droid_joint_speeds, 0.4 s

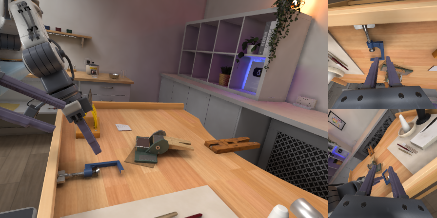R joints 90 32 133 82 66 70, 498 -501 192, 90 0 -43, -34 -60 -72, 36. L joints -70 67 57 -35 45 95, 588 -387 60, 47 -11 -88, 0 99 -13, 21. Torso joints 796. Camera 526 -868 321, 44 85 -27, 90 -42 14

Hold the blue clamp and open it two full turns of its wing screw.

[0.00, 0.00, 0.00, 0.00, 0.00, 0.00, 0.55, 0.03, 0.20, -0.18, 0.00, -0.03, -0.02, 0.74, 0.000]
